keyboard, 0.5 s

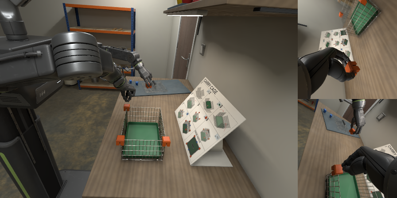R -94 397 687, 0 100 0, 60 0 80, 0, tips 13 35 104, 20 41 105, 4 41 105, -9 35 49, -18 34 44. L 20 402 920, 43 87 22, -44 0 90, 26, tips 13 -18 104, 20 -56 105, 5 -57 105, -9 -35 47, -18 -35 43. Base. Camera 1409, 3 49 87, 100 -6 0

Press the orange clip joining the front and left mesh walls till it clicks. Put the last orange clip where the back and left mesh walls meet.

R> index 0 1 -1 middle 0 1 1 ring 0 -1 1 little 0 -1 1 L> d35 r3 s112 e12 x15
